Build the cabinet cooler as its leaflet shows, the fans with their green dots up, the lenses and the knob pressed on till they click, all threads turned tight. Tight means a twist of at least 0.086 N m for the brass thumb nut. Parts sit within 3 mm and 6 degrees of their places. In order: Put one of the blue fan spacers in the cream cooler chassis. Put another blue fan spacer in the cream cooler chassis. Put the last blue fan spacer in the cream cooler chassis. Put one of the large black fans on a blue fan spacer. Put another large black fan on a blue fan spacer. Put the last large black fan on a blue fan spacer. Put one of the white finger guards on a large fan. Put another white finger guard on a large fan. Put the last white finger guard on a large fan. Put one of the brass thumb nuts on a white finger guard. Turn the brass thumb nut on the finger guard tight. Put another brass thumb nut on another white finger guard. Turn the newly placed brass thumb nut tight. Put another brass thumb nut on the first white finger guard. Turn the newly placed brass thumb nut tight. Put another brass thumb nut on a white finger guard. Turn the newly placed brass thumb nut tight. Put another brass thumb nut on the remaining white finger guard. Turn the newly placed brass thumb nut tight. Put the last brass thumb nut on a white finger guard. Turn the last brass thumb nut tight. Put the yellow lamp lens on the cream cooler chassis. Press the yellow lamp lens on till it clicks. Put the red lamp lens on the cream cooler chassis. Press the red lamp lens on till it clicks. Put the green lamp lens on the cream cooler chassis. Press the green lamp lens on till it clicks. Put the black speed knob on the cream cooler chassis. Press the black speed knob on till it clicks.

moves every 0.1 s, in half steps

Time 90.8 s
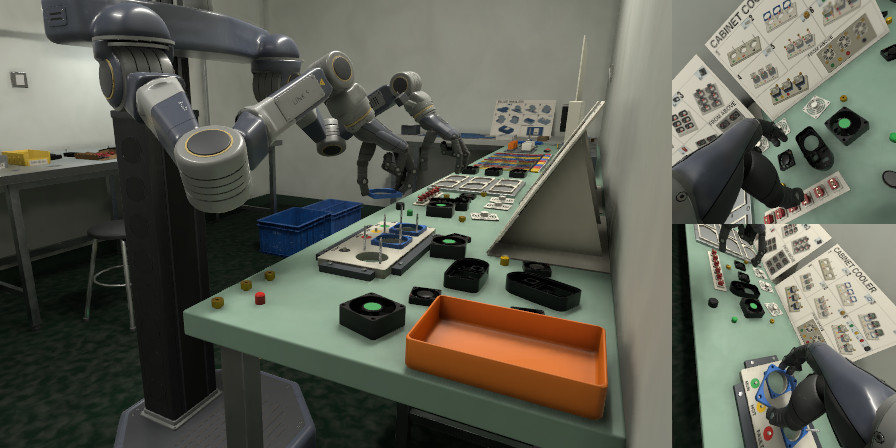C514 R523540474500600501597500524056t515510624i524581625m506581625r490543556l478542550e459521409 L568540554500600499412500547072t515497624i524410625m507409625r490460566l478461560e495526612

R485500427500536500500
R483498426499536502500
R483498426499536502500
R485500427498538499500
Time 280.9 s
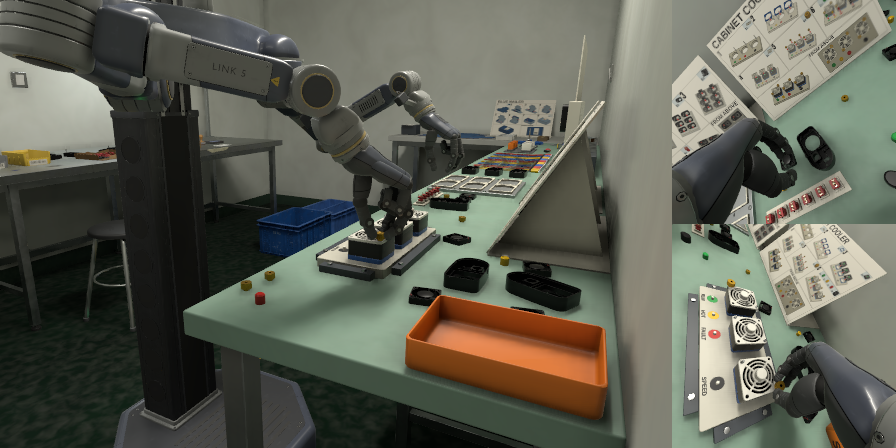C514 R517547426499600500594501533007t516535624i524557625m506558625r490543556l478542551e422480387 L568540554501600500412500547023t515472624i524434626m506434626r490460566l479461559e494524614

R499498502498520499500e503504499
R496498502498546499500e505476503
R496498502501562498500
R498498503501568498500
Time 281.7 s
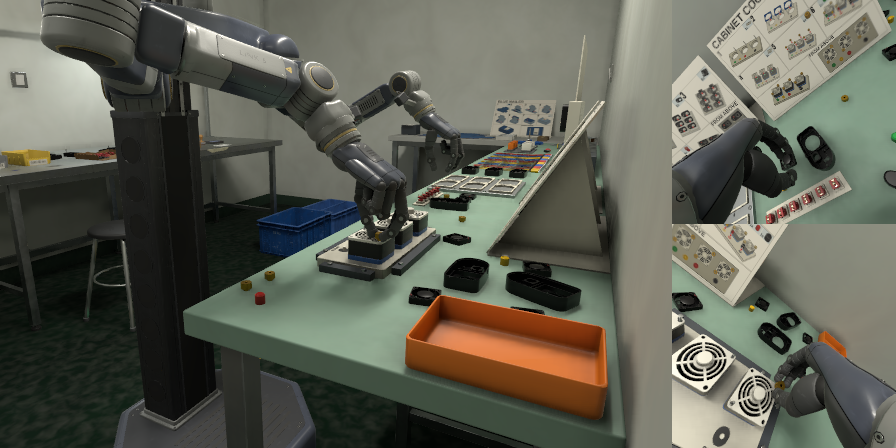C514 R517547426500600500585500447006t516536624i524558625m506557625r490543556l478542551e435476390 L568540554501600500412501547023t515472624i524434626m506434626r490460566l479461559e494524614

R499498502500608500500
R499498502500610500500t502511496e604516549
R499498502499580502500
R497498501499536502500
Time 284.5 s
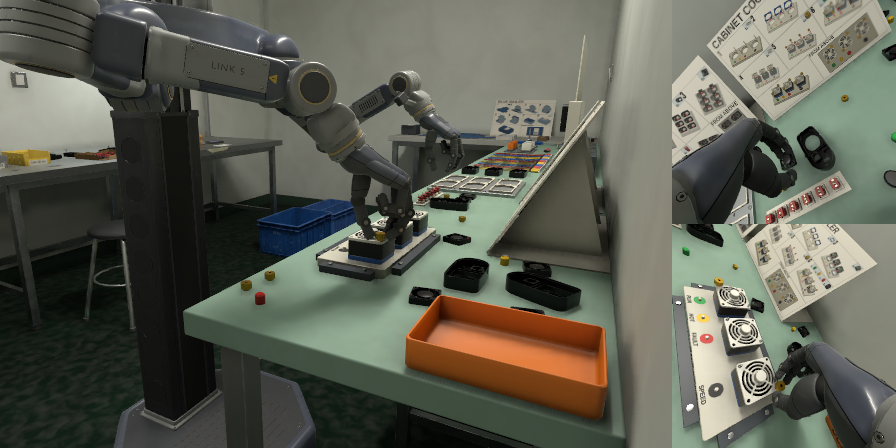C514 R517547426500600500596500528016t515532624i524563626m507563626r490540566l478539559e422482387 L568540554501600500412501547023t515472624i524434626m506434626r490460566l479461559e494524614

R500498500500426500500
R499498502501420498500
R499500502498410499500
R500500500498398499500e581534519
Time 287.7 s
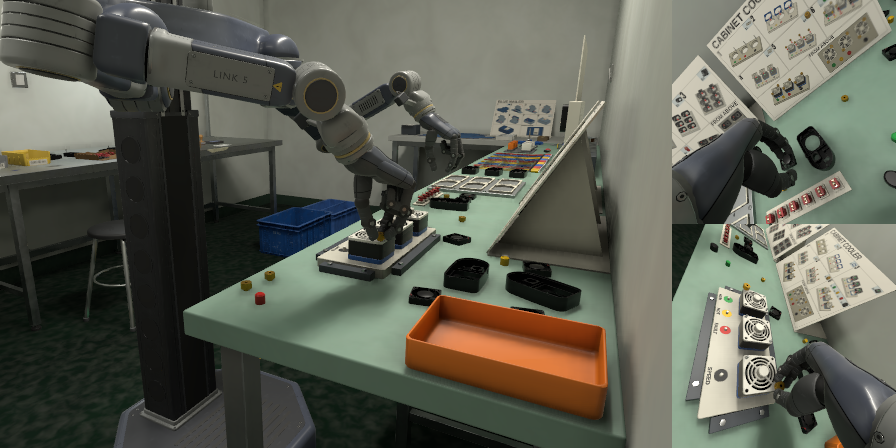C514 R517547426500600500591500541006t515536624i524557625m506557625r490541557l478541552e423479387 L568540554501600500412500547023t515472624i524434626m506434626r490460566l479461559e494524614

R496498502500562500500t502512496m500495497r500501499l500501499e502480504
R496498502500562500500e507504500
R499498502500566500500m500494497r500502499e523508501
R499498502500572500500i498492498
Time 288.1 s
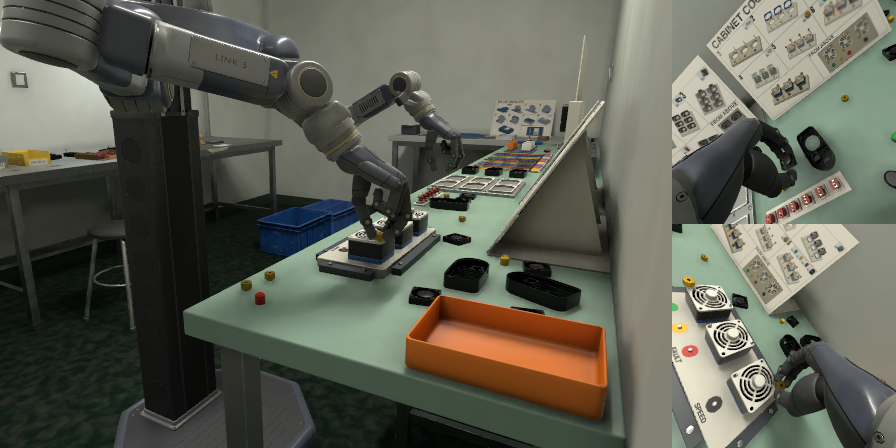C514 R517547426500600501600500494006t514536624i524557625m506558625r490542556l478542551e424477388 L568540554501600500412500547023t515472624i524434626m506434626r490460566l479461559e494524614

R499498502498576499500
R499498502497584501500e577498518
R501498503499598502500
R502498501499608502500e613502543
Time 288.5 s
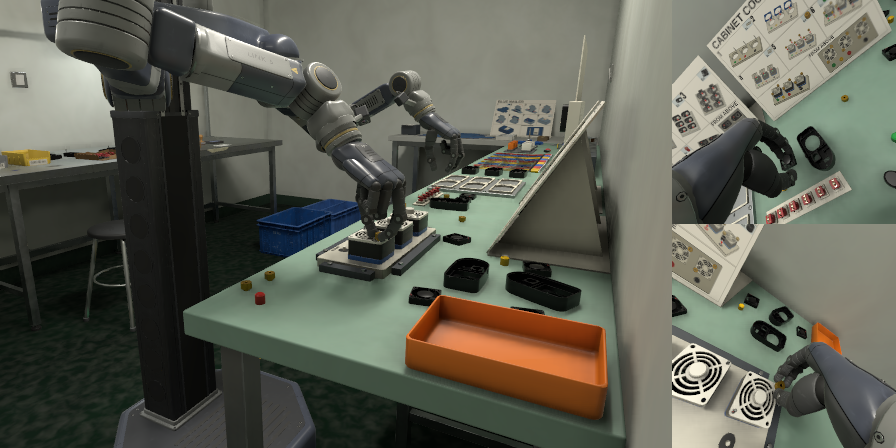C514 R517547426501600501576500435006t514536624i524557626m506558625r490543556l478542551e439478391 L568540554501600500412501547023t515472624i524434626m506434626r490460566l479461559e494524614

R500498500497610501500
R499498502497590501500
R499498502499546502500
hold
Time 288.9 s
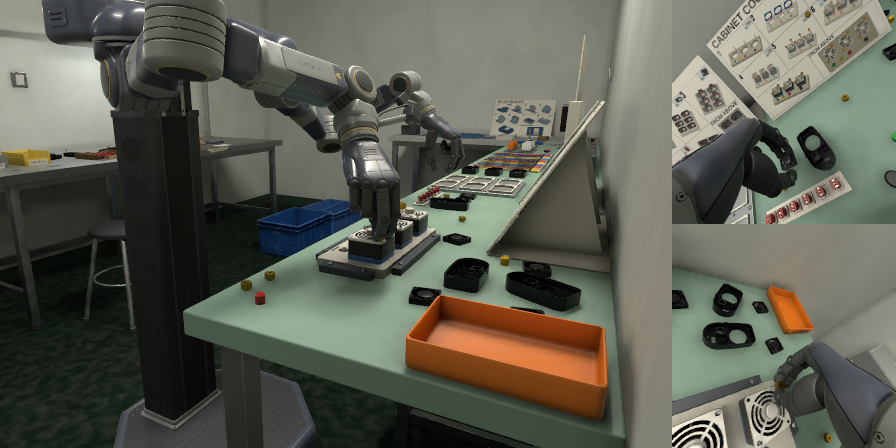C514 R517547426501600500525500403006t514536624i524557626m506558624r490543556l478542551e455480399 L568540554500600500412500547023t515472624i524434626m506434626r490460566l479461559e494524614

hold
R497498501499500502500t502507498i498494497m500496499
Rt501504499i499497498m500498499
Rt500501500i500499500m500499500
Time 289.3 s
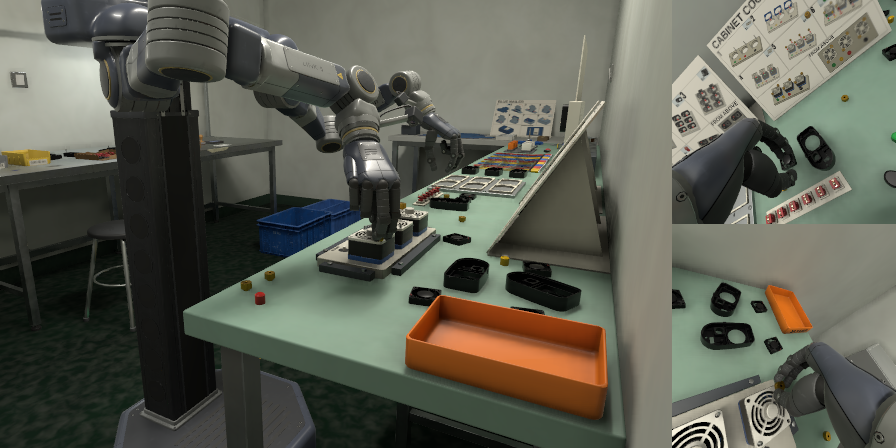C514 R517547426500600500524500403007t514536624i524558625m506558625r490543556l478542551e455480399 L568540554501600500412500547023t515472624i524434626m506434626r490460566l479461559e494524614

Rt500499500i500501501m500501500
Rt500498500i500502500m500502500
Rt500497500i500503500m500503500
hold
Rt500499500
hold
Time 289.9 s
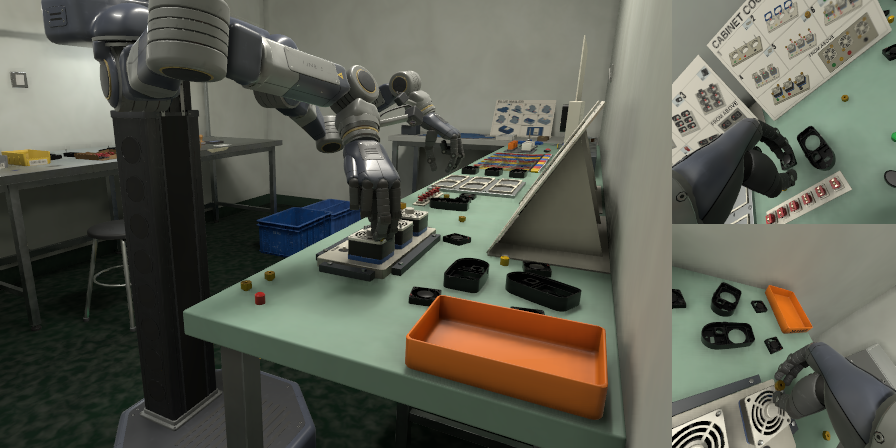C514 R517547427500600500524500403014t514532624i524562626m506561625r490543556l478542551e456480399 L568540554501600500412500547023t515472624i524434626m506434626r490460566l479461559e494524614

R498498499500480500500t500499500i500502500r500498504l500498504e486490493
R498500499500436500500t501499500i500501499m500501500r500499503l500499503
R497500498500402500500r500497504l501498505e414480459
R495498497500392500500r500498503l501499504
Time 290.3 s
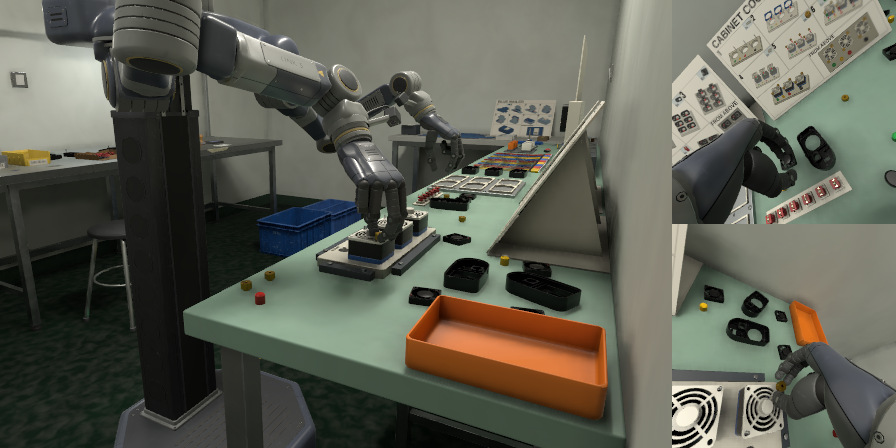C514 R517547426500600500562500422016t515532624i524563625m506562625r490541559l478540554e445477394 L568540554500600500412500547023t515472624i524434626m506434626r490460566l479461559e494524614

R494498498501396498500t500499500r500498503e397498464
R496498499501408498500r500500502l500499502
R498500499501418498500r500500502l500500502e432498486
R498500499501424498500r500500502
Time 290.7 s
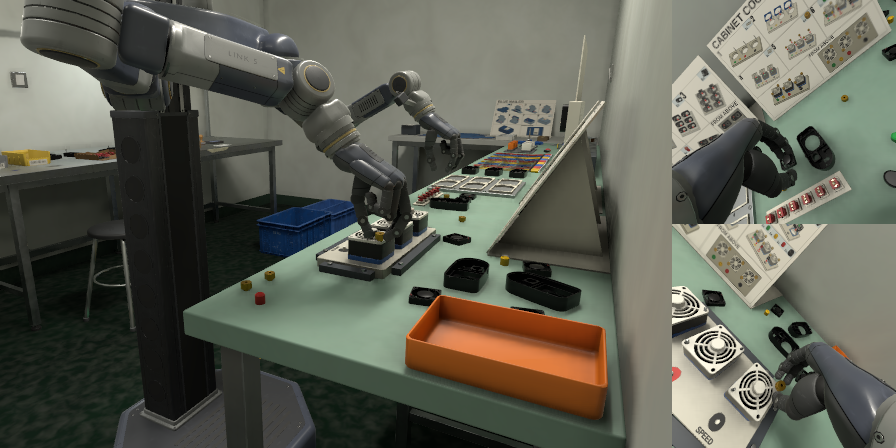C514 R517547426499600500597501474016t515531624i524563625m506562625r490540562l478539558e427477388 L568540554501600500412501547023t515472624i524434626m506434626r490460566l479461559e494524614

R499498497499432497500r500500502l501500502
R499496497501436498500r500500502
R499498497500434500500
R498498499500430500500r500500501
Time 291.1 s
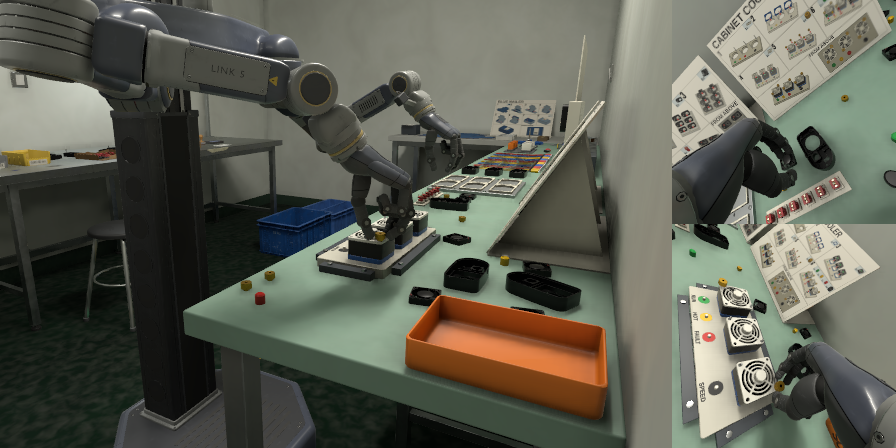C514 R517547426500600499595500532017t515531624i524563625m506562625r490540565l479539560e422483387 L568540554501600500412501547023t515472624i524434626m506434626r490460566l479461559e494524614

R497500501500426500500
R499500502500418500500
R500500500498404499500
R500500500498394499500e585528521
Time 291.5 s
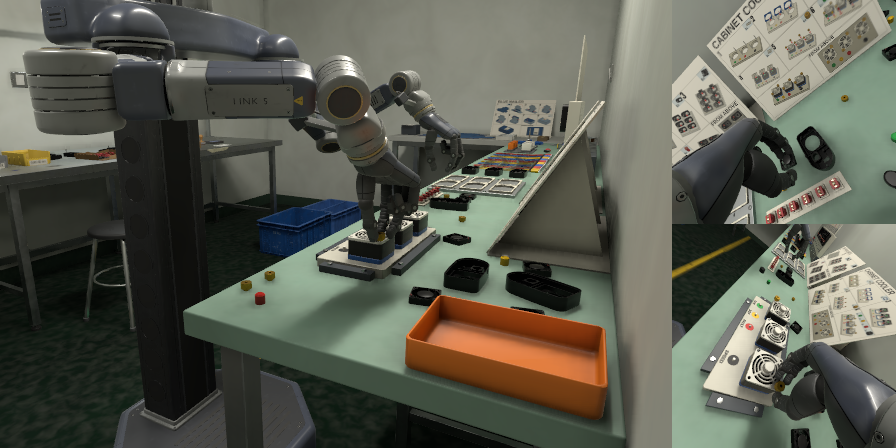C514 R517547426500600499557500582017t515531624i524563625m506563625r490540565l479539560e429497388 L568540554501600500412501547023t515472624i524434626m506434626r490460566l479461559e494524614

R500500500500390500500
R499498502500390500500e608490540
R499498502497390501500
R500498500497390501500e607476560
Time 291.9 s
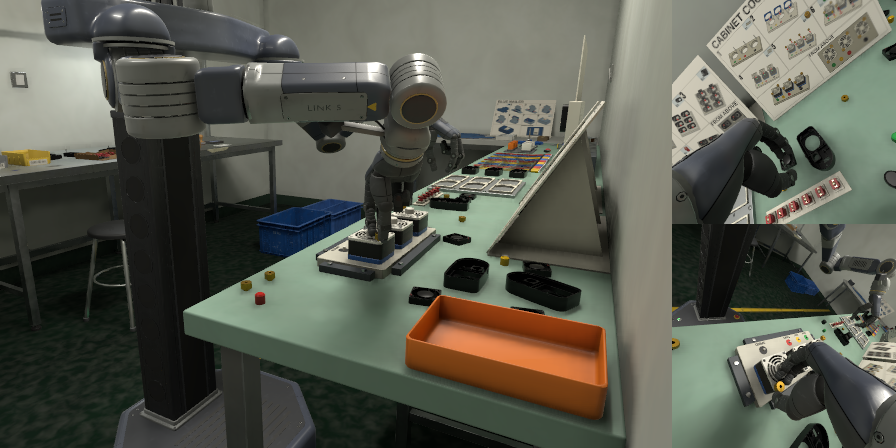C514 R517547426501600500477500597017t515531624i524563625m506563625r490540565l479539560e451497396 L568540554501600500412500547023t515472624i524434626m506434626r490460566l479461559e494524614

R500498500497390501500
R498498499496408499500e574470555
R498498499497450501500m501501500
hold
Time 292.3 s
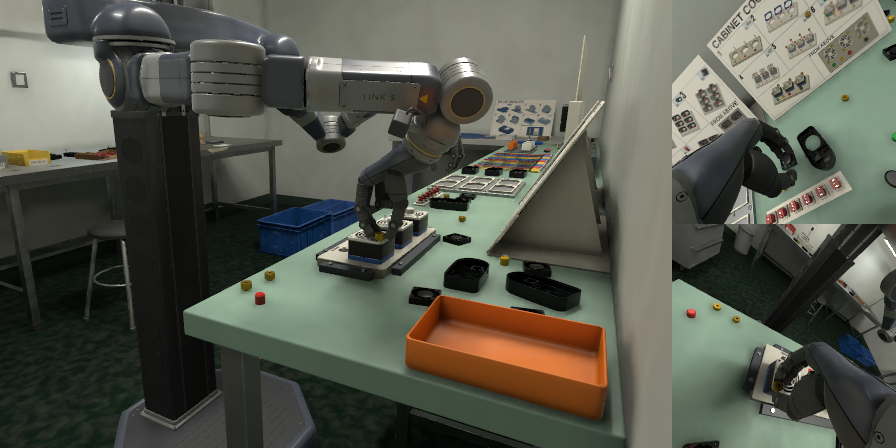C514 R518547426501600501424500565017t515531624i524563625m506562625r490540565l479539560e465492406 L568540554501600500412501547023t515472624i524434626m506434626r490460566l479461559e494524614

R495500497497498501500
Rt500504500i499496500m500496500
hold
Ri500495500m500495500
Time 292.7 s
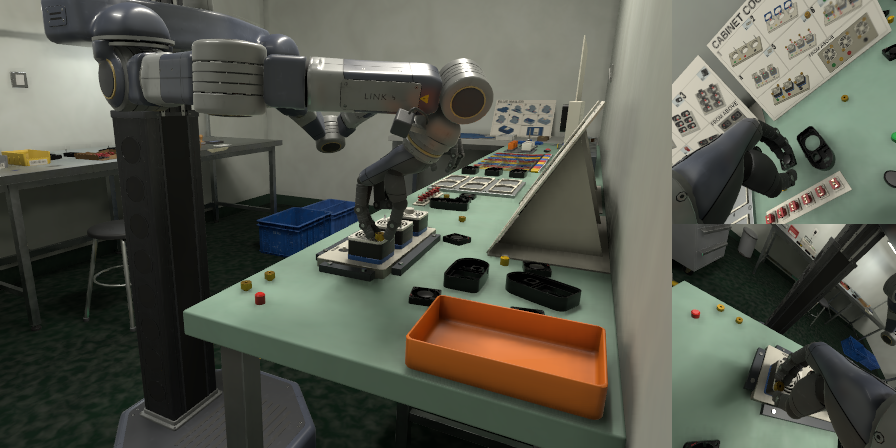C514 R517547426500600500423500564012t515533624i524560625m507560625r490540565l479539560e466492406 L568540554501600500412501547023t515472624i524434626m506434626r490460566l479461559e494524614

Rt500501500i500500499m499500500
Rt501506498i500498499m500499499r500501499l500500499
Rt501511496i499496498m499496498r500500497l500500497
R498500499500518500500t502513496i499494499m500495498l501500497
R497500501500560500500i499494498m500495498r500500497e461510469
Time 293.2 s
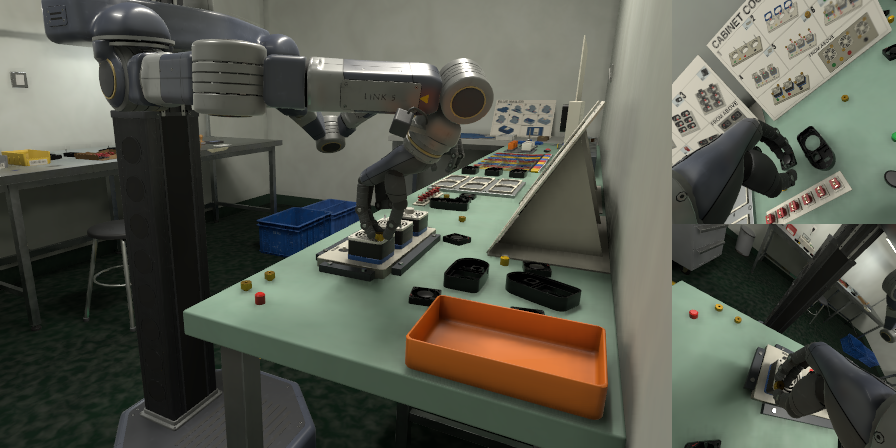C514 R518547426500600500427500569008t515535623i524559625m506557624r490540563l479539557e465492406 L568540554501600500412500547023t515472624i524434626m506434626r490460566l479461559e494524614

R496498499501594498500t501507498i499495499m500498499r500500497l501501497
R494498498501608498500t502508497i499495498e411518439
R496498499501610498500t502510497i499494498m500498499r500500497e398508443
R494498501501610498500t503512496m500496498r500501497l500500498
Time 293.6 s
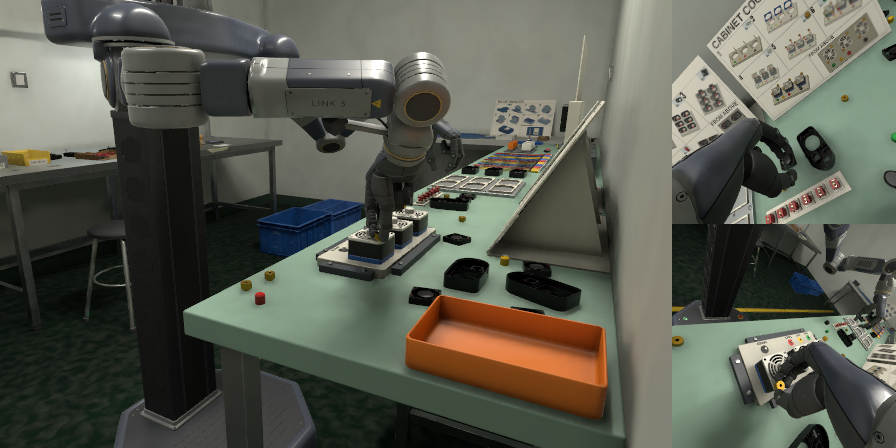C514 R517547426500600499495501600008t514535623i524558625m506558624r490540560l479540555e447495394 L568540554501600500412500547023t515472624i524434626m506434626r490460566l479461559e494524614

R496498502501610498500l500500498e393500461
R496498502501610498500i498494498m500495498r500501498l500500498
R496498502502604497500l500501498e419464481
R496498502502586497500e445432492
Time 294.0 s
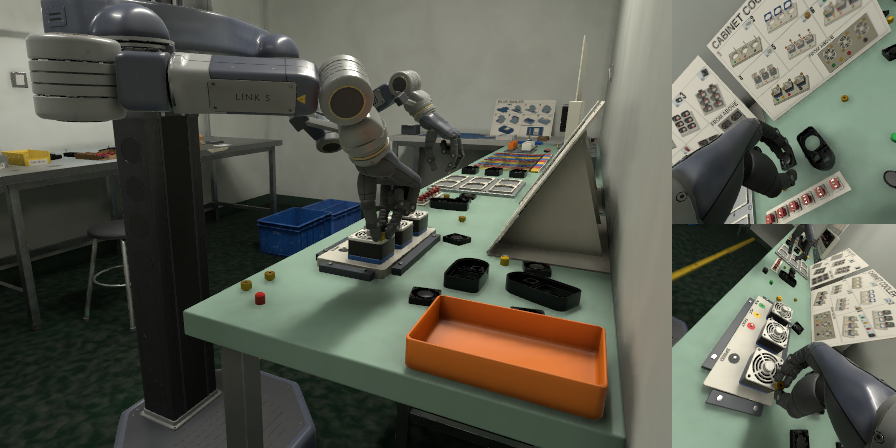C514 R517547425500600499570501572007t513535623i524558625m506557624r491541557l479540552e426491387 L568540554501600500412500547023t515472624i524434626m506434626r490460566l479461559e494524614

R497498501501572498500t504512496r499501499
R497498501500568500500e488430507
R496498502500566500500t505512497r499501499l500501499e500456507
R498500503501562498500e505484503
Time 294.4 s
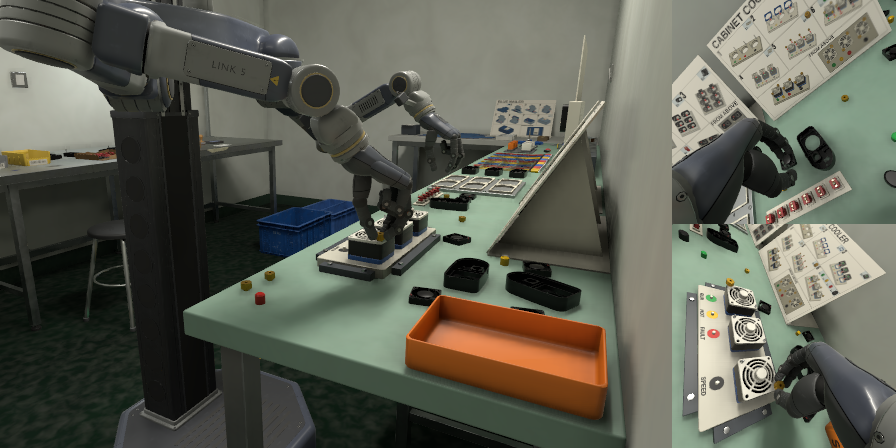C514 R517547426500600499596501526007t514536623i524559625m506557624r490542556l478541551e422477388 L568540554501600500412500547023t515472624i524434626m506434626r490460566l479461559e494524614

R498500503501562498500e510504500
R498500503500566500500
R498500503500572500500
R499498504500578500500
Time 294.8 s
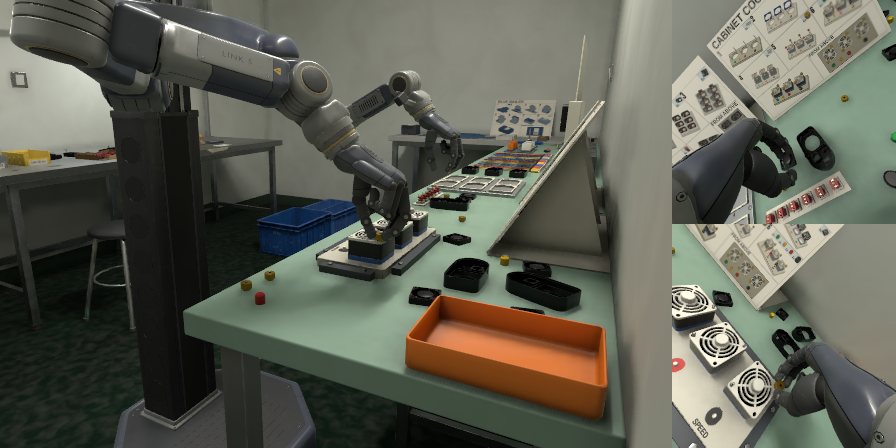C514 R517547426500600500599500483007t515536624i524559625m506557624r490542556l478542551e427477389 L568540554501600500412500547023t515472624i524434626m506434626r490460566l479461559e494524614

R499498504500588500500
R501500503500602500500e603502534
R501500503500608500500
R501498503499608502500e606516550
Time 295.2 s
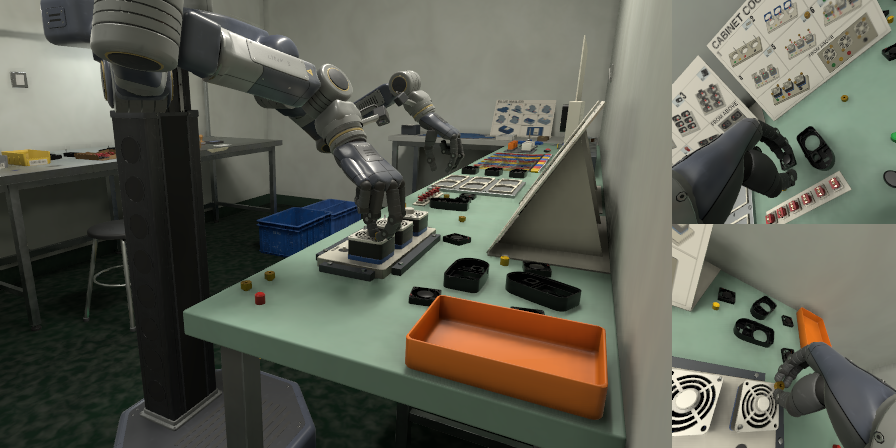C514 R517547426501600500556500417007t515536624i523558625m506558624r490542556l478542551e446478395 L568540554501600500412501547023t515472624i524434626m506434626r490460566l479461559e494524614

R498498503499578502500
R496498502499534502500
hold
hold
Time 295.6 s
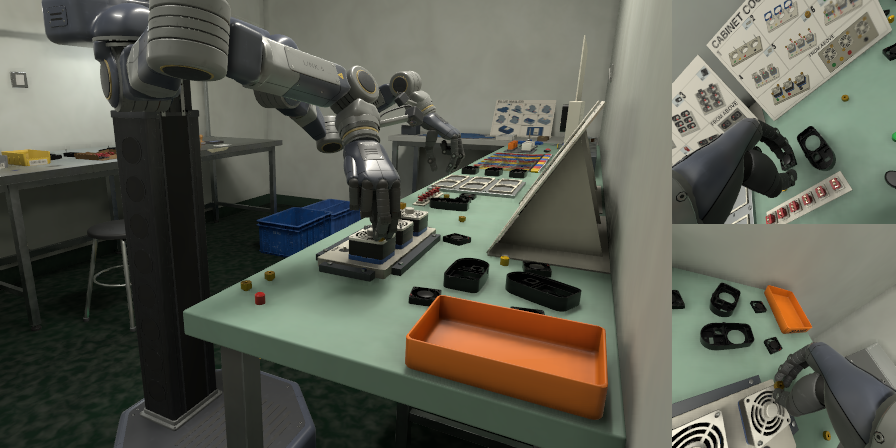C514 R517547426501600500524499403007t515536624i524559625m506558625r490542556l478542551e456480399 L568540554501600500412500547023t515472624i524434626m506434626r490460566l479461559e494524614

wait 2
Rt501507497i499495498m500496498r500501500
Rt500502500i500499500m500499500r500501500
Rt500499500i500501500m500501500r500499500
Rt500498500i500502500m500503500r500499500
Rt501497500i500502500
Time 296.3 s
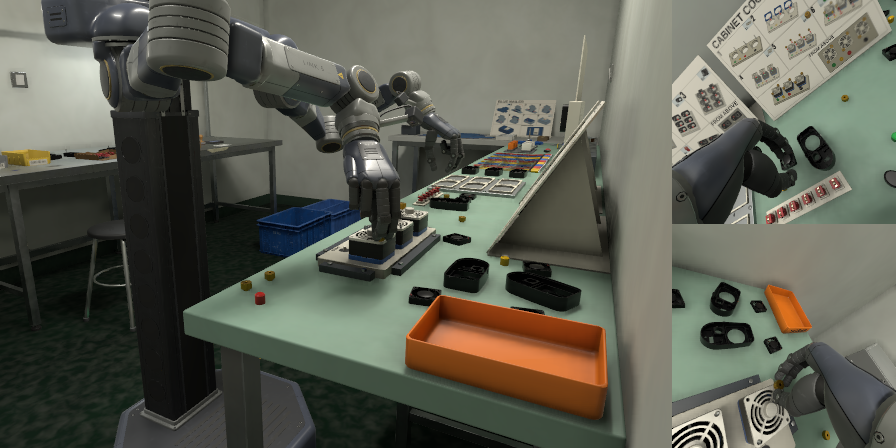C514 R517547426500600500524500403011t515535624i524561626m506560625r490542556l478542551e456480399 L568540554501600500412501547023t515472624i524434626m506434626r490460566l479461559e494524614

hold
hold
R498500499
R498500499500486500500
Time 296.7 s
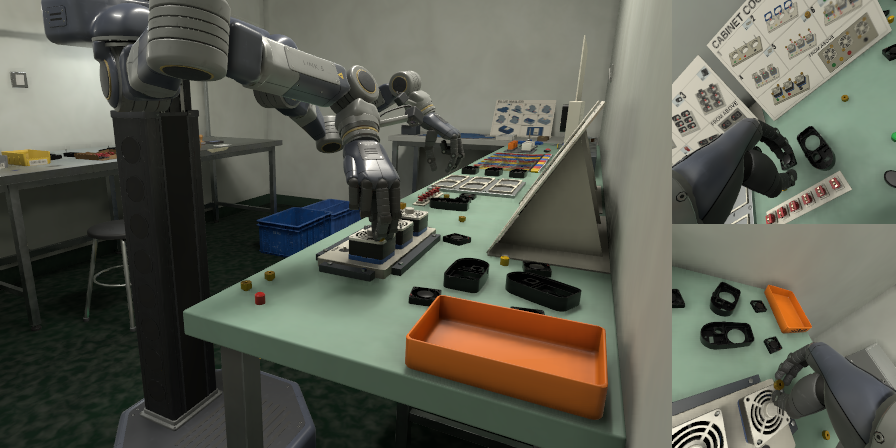C514 R517547427500600500525500403014t516533624i524562626m507561625r490542556l478542551e456480399 L568540554501600500412500547023t515472624i524434626m506434626r490460566l479461559e494524614

R498500499500444500500e455488474
R497500498501406498500
R497498498501392498500e397486456
R496498499500394500500r500500501l500499501
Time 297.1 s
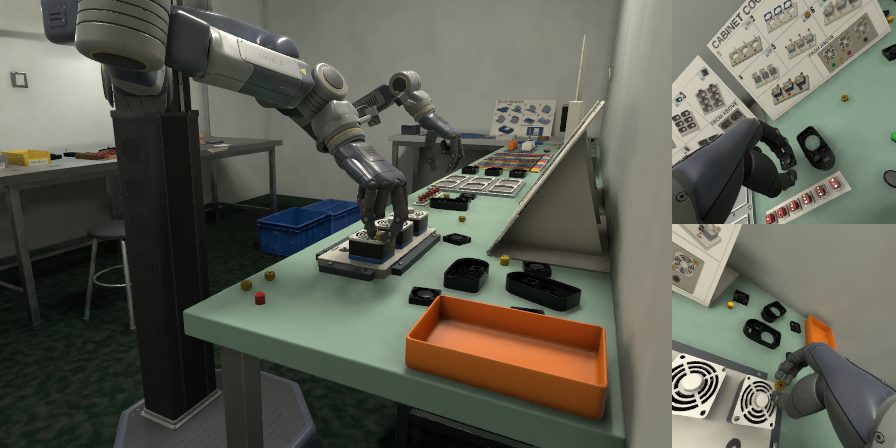C514 R517547426500600500581500441014t516532624i524562626m507561625r490542556l478542551e440477392 L568540554501600500412501547023t515472624i524434626m506434626r490460566l479461559e494524614

R496498499500406500500m500501500r500500502e413500475
R498500499501418498500
R498500499501424498500l500500501e451504491
R498498499501430498500
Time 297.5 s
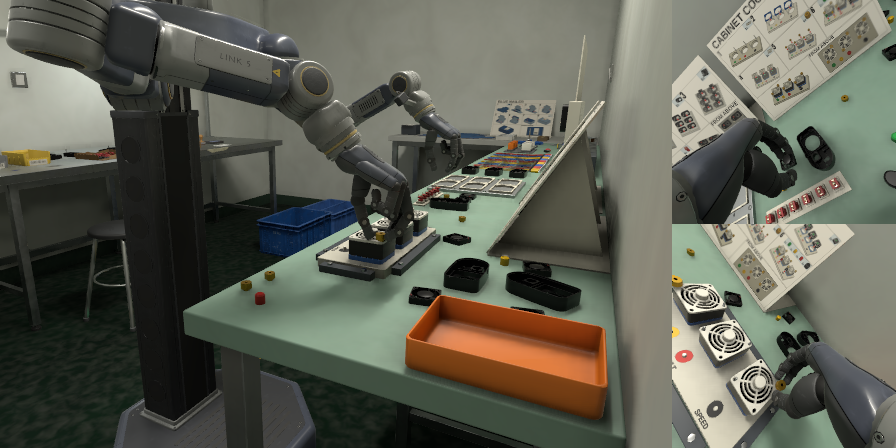C514 R517547426499600499600501500015t516532624i524562626m507562625r490542558l478541552e425477388 L568540554501600500412500547023t515472624i524434626m506434626r490460566l479461559e494524614

R499498497501434498500
R499498497500436500500
R498498499500432500500
R499500502501426498500t499499500r500500502l501500502
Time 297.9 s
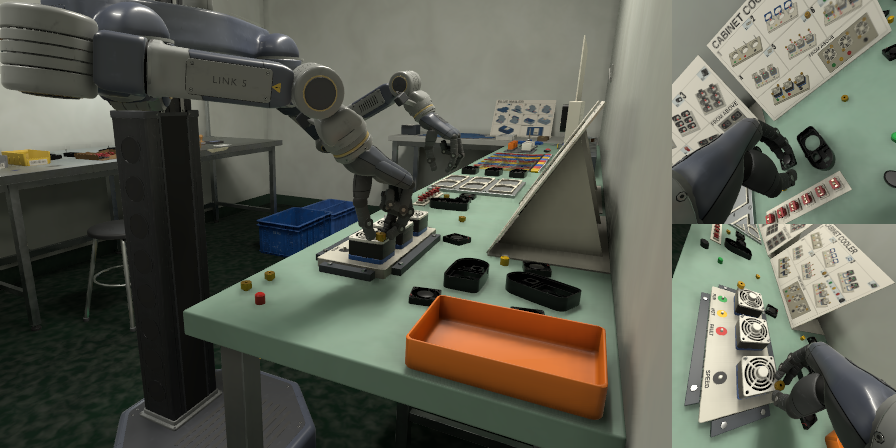C514 R517547426500600500588500548015t516532624i524562626m507562625r490542558l478541552e422486387 L568540554501600500412501547023t515472624i524434626m506434626r490460566l479461559e494524614

R499500502501420498500r500500504l501498503
R497500501498408499500l501498504
R500500500497396501500r500500504l501498503e583532520
R500500500497390501500r500500502l501499502e602504528
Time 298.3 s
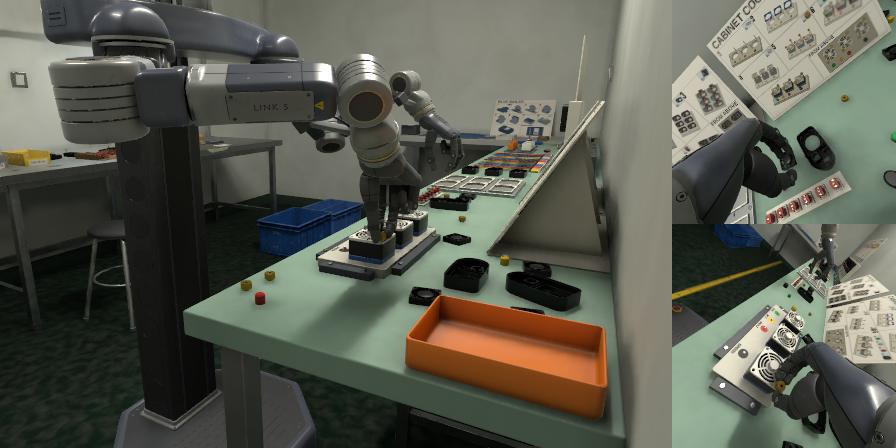C514 R517547426500600500534500594016t515531624i524562626m507562625r490541563l479539557e433498389 L568540554501600500412501547023t515472624i524434626m506434626r490460566l479461559e494524614

R499498502500388500500r500500502l500500502
R499498502500390500500r500500502e612488549
R499500502497390501500
R498498499496390499500r500499501l500500501e600472563
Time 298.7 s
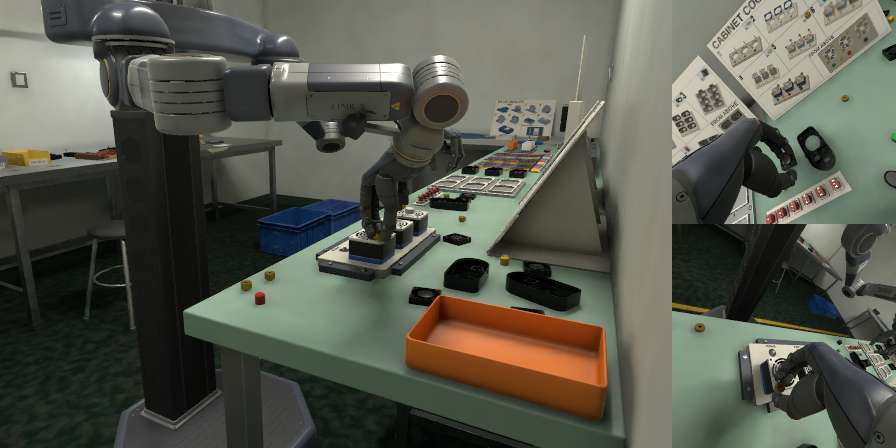C514 R517547426501600501452500588016t515531624i524562626m506561624r490541565l478539558e455497399 L568540554501600500412501547023t515472624i524434626m506434626r490460566l479461559e494524614

R500498500497400501500r500499501e579468561
R498498499497442501500m500502501l501500501
R497498498496480499500
hold
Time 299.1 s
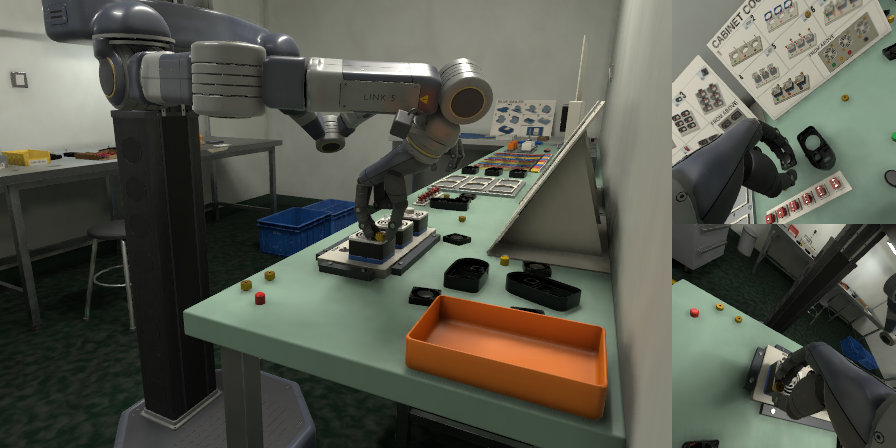C514 R517547426501600501423500564016t515531624i524562626m506562625r490540566l479539559e465492406 L568540554501600500412501547023t515472624i524434626m506434626r490460566l479461559e494524614

R498498499497500501500t500504500i500494500m500496501
hold
R498500499t500504500m500495500
Rt500502499i499499499m500499499
Rt500506498i499498498m500499498r500500498l500501498
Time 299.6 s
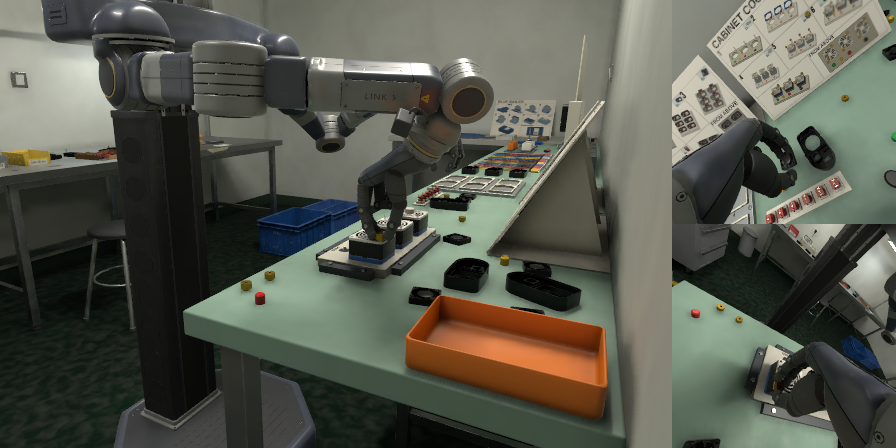C514 R518547426500600500424500565010t515533625i524558626m506558626r490540566l479539559e466492406 L568540554501600500412500547023t515472624i524434626m506434626r490460566l479461559e494524614

Rt501507497i499497498m500498498r500500497l501500497
R497498501500510500500t501509498l501500497
R497498501500550500500t501508498r500500497l501500497e469502474
R496500499501590498500i499496499m499497499r500500497
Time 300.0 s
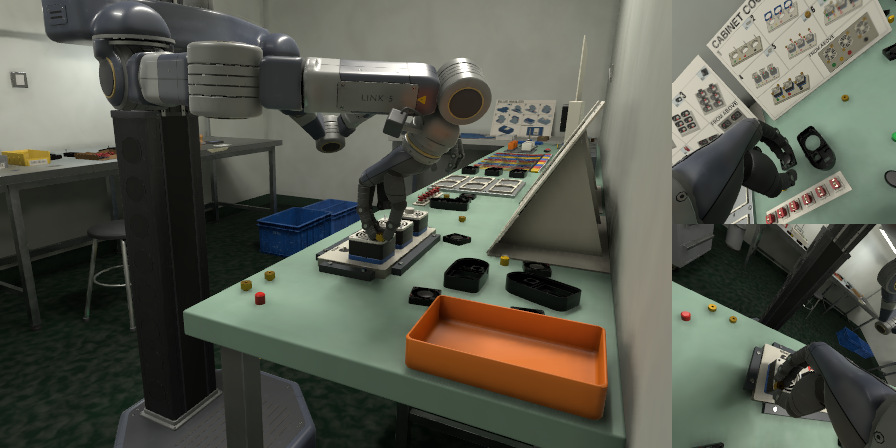C514 R518547426500600499436501576008t515535624i524558625m507558624r490540563l479539556e463492404 L568540554500600500412500547023t515472624i524434626m506434626r490460566l479461559e494524614

R496498499501606498500t501509497i499495499l500500498e412520440
R494498501501610498500t501510497m500497499r500500497l500500498e401514443
R494498501501610498500t502511496i499494498m500496498l500500498
R496498499503610499500t503512496r500501497l500501498e394500460
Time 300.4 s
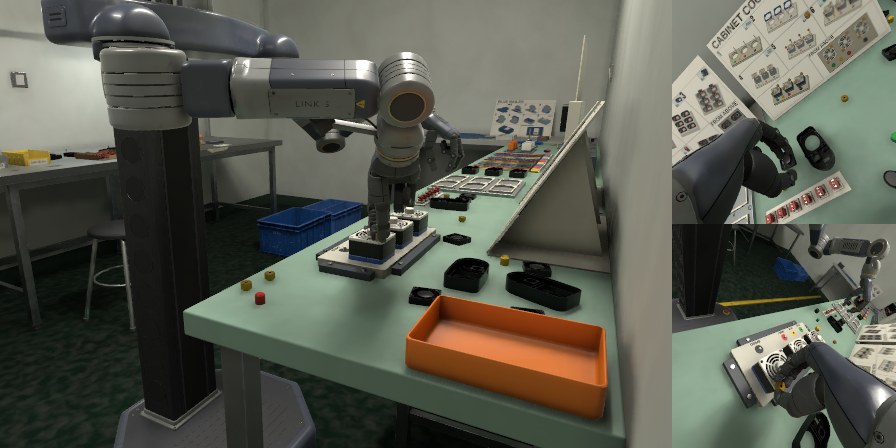C514 R517547426500600499512501599007t514535624i524557625m506558624r490540559l479539553e442496391 L568540554501600500412500547023t515472624i524434626m506434626r490460566l479461559e494524614

R497498501501610498500i499494498m500495498
R496498502501606498500l500501499e417468480
R496498502502590497500r500501498l500501499e443440491
R497498501501574498500
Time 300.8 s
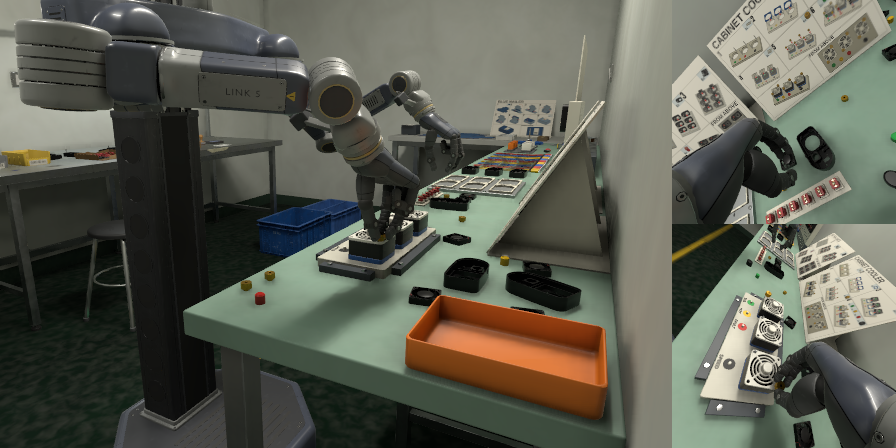C514 R517547426500600500578500562006t514536623i524557625m506558624r490541557l479540552e424488387 L568540554501600500412501547023t515472624i524434626m506434626r490460566l479461559e494524614

R497498501498568499500
R496500502498564499500r499502499l500501499e496448507
R496500502500562500500e501480503
R496498502501562498500e512510501
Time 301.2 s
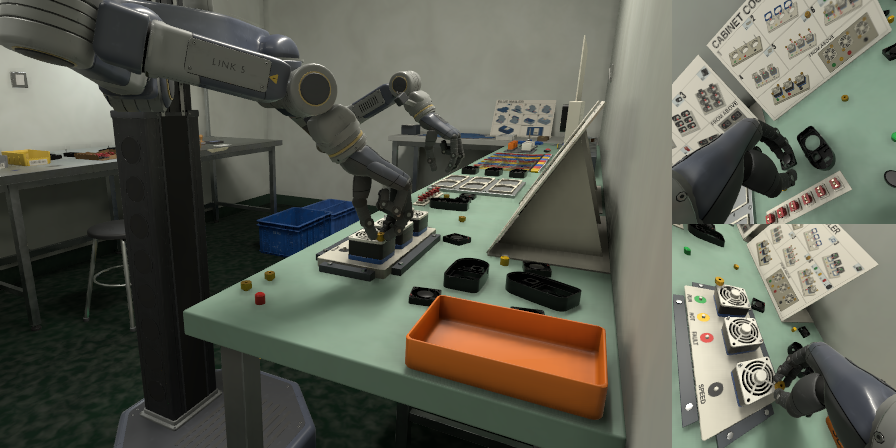C514 R517547426500600500598500517006t514536623i524557625m506558625r490543556l478542551e423477388 L568540554501600500412500547023t515472624i524434626m506434626r490460566l479461559e494524614

R496498502500566500500
R499500502500572500500
R499500502498576499500
R499498502498586499500e574506516
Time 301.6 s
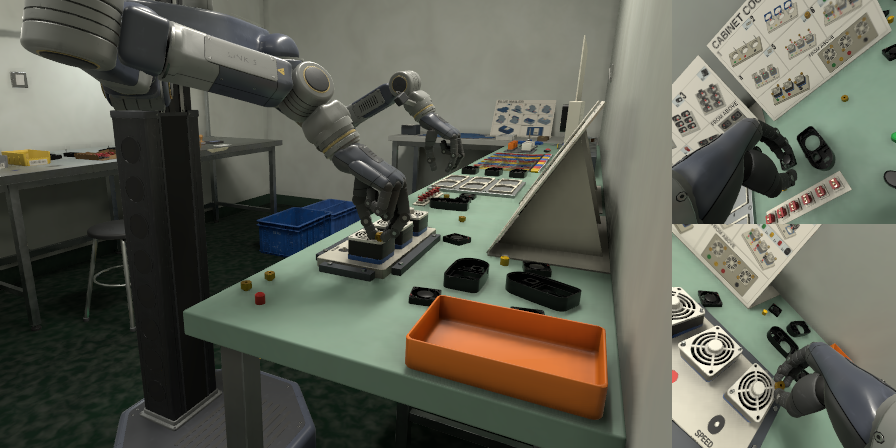C514 R517547426501600500594500465006t514536623i524557625m506558625r490543556l478542550e430478389 L568540554501600500412501547023t515472624i524434626m506434626r490460566l479461559e494524614

R499498502500600500500t503511497i498493498e598502530
R501498503500608500500
R501498503499610502500e611514551
R499498502499584502500
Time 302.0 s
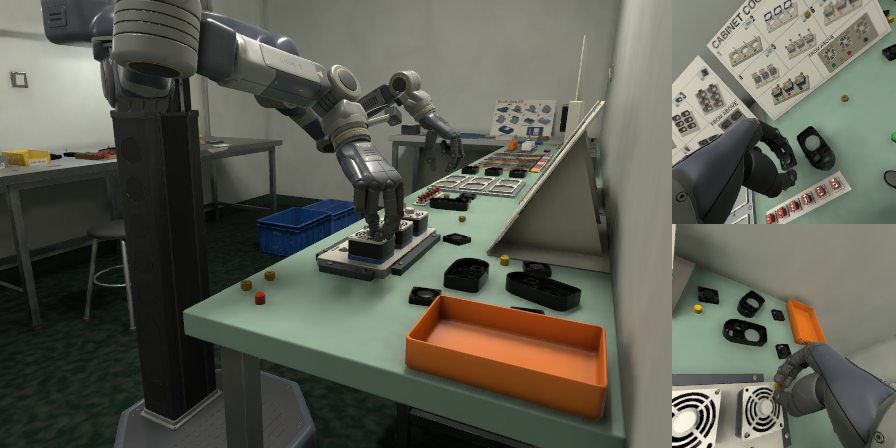C514 R517547426501600501541500409006t514536624i524557625m506558625r490543556l478542550e451480397 L568540554501600500412500547023t515472624i524434626m506434626r490460566l479461559e494524614

R499498502499540502500
hold
hold
Rt504508498i498495498m500497499
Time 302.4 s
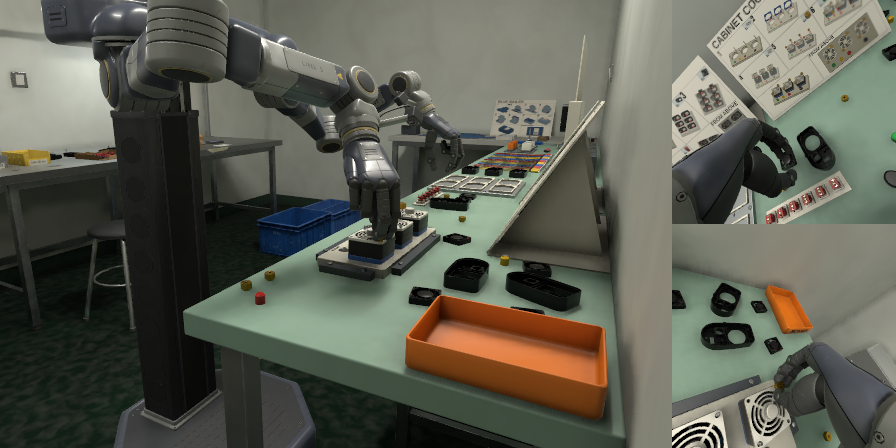C514 R517547426501600500524500403006t515536624i524557625m506558625r490543556l478542550e455481399 L568540554501600500412501547023t515472624i524434626m506434626r490460566l479461559e494524614

Rt502504499i499497499m500498500
Rt499500500i500499500m500499500
Rt500499500i500501500m500501500
Rt500497500i500502500m500503500
R497500501t500497500i500503500
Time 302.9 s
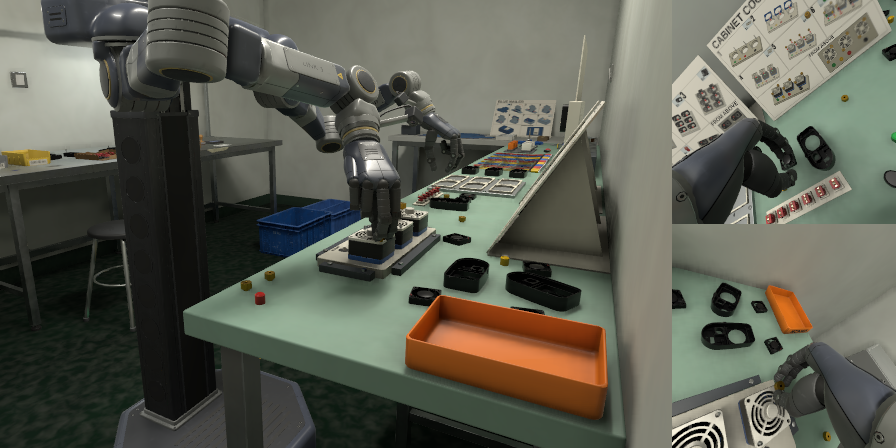C514 R517547426501600500524500403010t514534624i524559626m506560625r490543556l478542550e456481399 L568540554501600500412501547023t515472624i524434626m506434626r490460566l479461559e494524614

hold
Rt500499500m500502499
Rm500501499
hold
Ri500502499r500498504l500499504
R498498499500476500500t500499500l500499503
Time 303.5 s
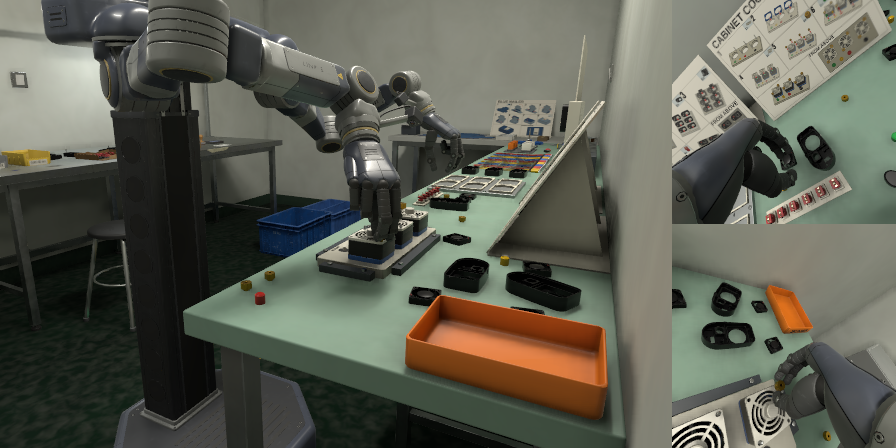C514 R517547427500600500524500403015t514532624i524561626m506562624r490543556l478541551e456481399 L568540554501600500412500547023t515472624i524434626m506434626r490460566l479461559e494524614

R498500499500432500500m500500501r500498507l501498506e444484469
R497500498500402500500r500500504l501499502
R494498498500392500500t501499500r500500503l500500502e396488458
R494498498498398499500r500500502l500500502
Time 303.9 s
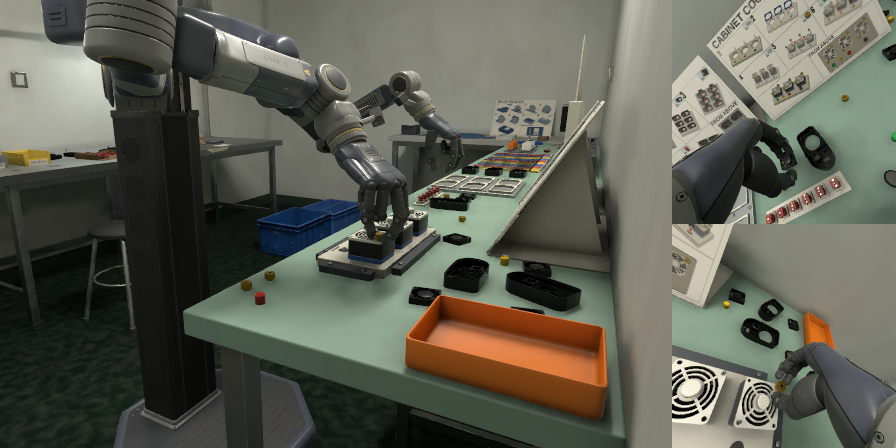C514 R517547426500600500578500437017t514531624i524563625m506562625r490541562l478540556e439478391 L568540554501600500412501547023t515472624i524434626m506434626r490460566l479461559e494524614

R497498498499414497500r500500502e420494479
R498498499501424498500r500500502e442488490
R498500499500430500500i499500500r500500502l501500502
R498498499501434498500e467504495
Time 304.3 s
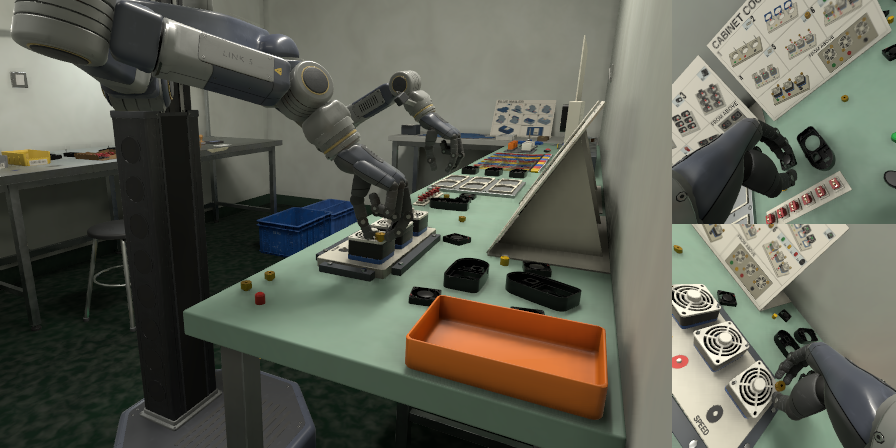C514 R517548426500600499600500493017t515531624i524563625m506562625r490541565l478540558e425476388 L568540554501600500412501547023t515472624i524434626m506434626r490460566l479461559e494524614

R498498496503436499500r500499501
R501498496500438500500
R501498498500434500500e498582492
R499498502501426498500l500499500
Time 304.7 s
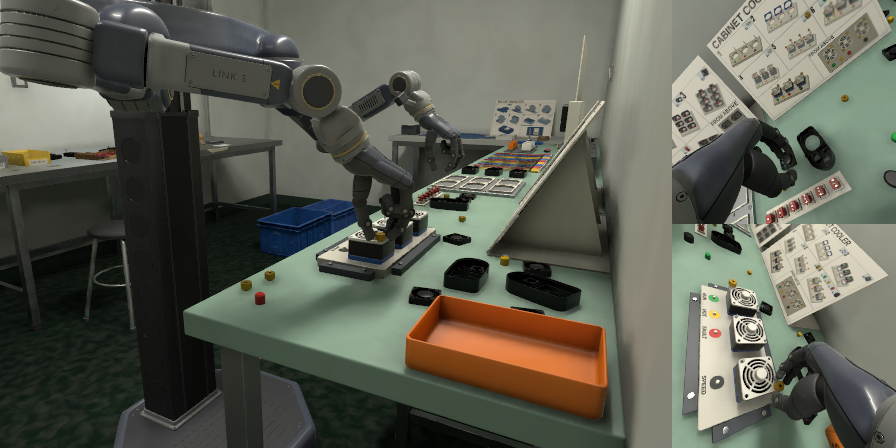C514 R517547426500600499591500541017t515531624i523563625m506562625r490540566l479540559e422486387 L568540554501600500412501547023t515472624i524434626m506434626r490460566l479461559e494524614

R497500501501420498500
R498500499498410499500
R500500500497398501500e581528519
R499500502497390501500
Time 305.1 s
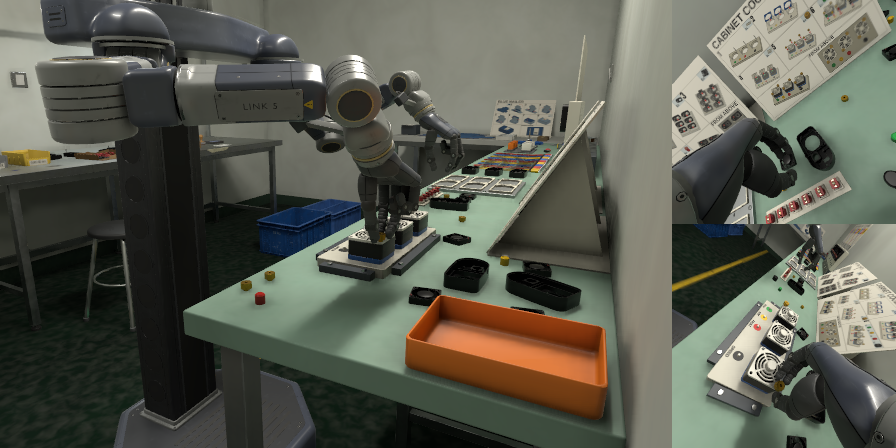C514 R517547426500600500545500589017t515531624i523563625m506562625r490540566l478539559e433499389 L568540554501600500412501547023t515472624i524434626m506434626r490460566l479461559e494524614

R499500502498388499500e608494537
R499500502499390502500
R500498500497390501500e610478558
R500498500497390501500
